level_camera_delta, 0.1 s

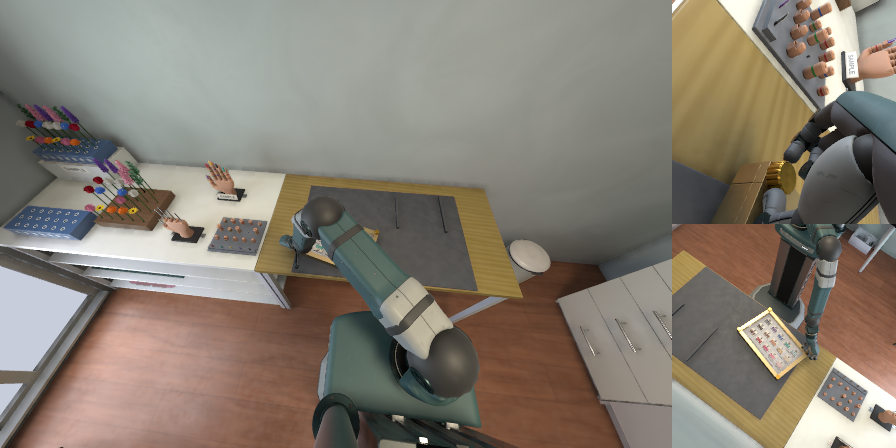R -199 925 506, 15 94 30, -89 0 45, 16, tips 17 25 106, 17 68 108, 6 44 74. Base. Camera 967, 0 83 56, 100 0 0

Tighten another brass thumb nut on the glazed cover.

R501500499500500500495t500503500i500495500m500500500
